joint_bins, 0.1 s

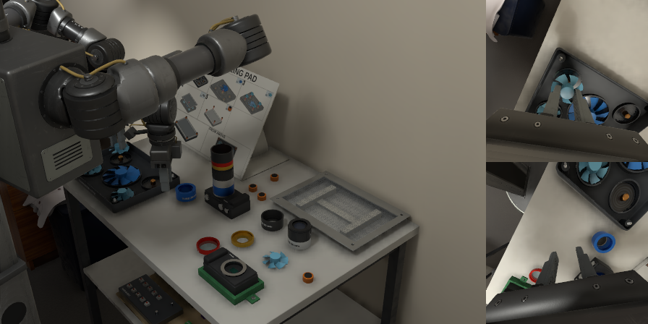R joints 97 15 -118 134 -66 -13 80, 345 -140 113, 0 0 -100, 82 57 0, 35. L joints 93 24 -120 105 -61 -5 -7, 479 192 65, 0 0 -100, 6 -100 0, 24. Torso joints 779. Base. Camera -580 -1102 929, 69 53 -50, 60 -80 -3

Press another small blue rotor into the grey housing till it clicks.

128 128 128 128 128 128 128 81 127 128 128 127 129 127 128 0 128 128 128 128
